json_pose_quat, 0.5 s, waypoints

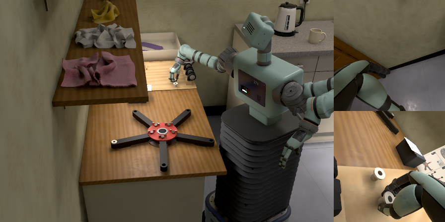R 97 -702 26, 0 0 -100, 99 17 0, 11, tips 13 26 104, 20 50 105, 6 50 105. L 360 468 312, 0 0 -100, -98 -18 0, 81, tips 13 10 103, 18 -89 104, 3 -90 105. Base. Camera 1225 1076 1123, -44 -72 -54, -86 52 0
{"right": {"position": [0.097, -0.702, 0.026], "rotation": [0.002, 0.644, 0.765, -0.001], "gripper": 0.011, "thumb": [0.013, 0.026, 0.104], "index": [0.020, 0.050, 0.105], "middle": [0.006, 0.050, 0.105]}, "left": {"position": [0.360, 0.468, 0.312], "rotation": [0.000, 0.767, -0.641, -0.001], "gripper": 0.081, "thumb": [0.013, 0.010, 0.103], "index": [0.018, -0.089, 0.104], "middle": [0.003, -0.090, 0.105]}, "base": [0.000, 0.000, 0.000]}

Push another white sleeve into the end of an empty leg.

{"right": {"position": [0.097, -0.702, 0.036], "gripper": 0.000, "thumb": [0.014, 0.037, 0.101], "index": [0.019, 0.044, 0.103], "middle": [0.005, 0.044, 0.102]}, "left": {"position": [0.360, 0.469, 0.312], "rotation": [0.001, 0.767, -0.641, -0.001], "middle": [0.003, -0.089, 0.105]}}
